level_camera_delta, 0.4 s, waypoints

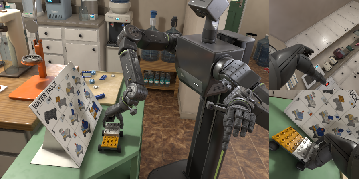R -70 633 833, -1 100 5, -100 -1 5, 42, tips 12 2 104, 13 77 106, 5 37 61, -8 34 54, -18 33 48. L 233 353 427, -37 50 -78, 21 87 45, 81, tips 13 10 103, 18 -89 104, 3 -90 105, -11 -90 102, -24 -88 86. Base. Camera 690, 2 47 88, 100 -4 0

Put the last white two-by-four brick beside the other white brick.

R498502498499499500498t500501500i500499500m500500501r500500501l500500501 L500500500t500500500i500500500m500500500r500500500 B500500501
